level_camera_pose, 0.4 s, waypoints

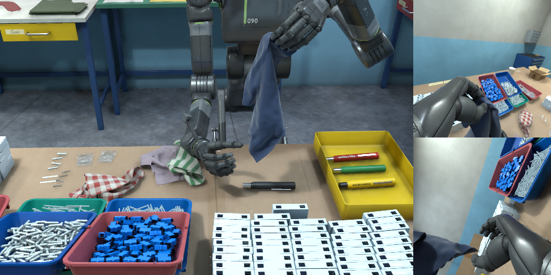R 67 670 990, 84 -38 -39, -42 0 -91, 48, tips 15 15 124, 21 78 125, 4 78 125, -13 79 121, -28 81 109. L 164 354 1013, -72 69 -1, 15 18 97, 0, tips 16 -46 121, 21 -59 125, 4 -59 124, -12 -55 122, -28 -57 109. Base. Camera 808, -1 53 85, 100 1 0
R517667497584462461458500409048t500500500i500500500m500500500r500500500l500500500 L541589503428569499515518597000t500500500i500500500m500500500r500500500l500500500 B500500500

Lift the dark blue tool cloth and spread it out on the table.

R526667493584462461458500409048t500501500 L541588503t501492497i500508498
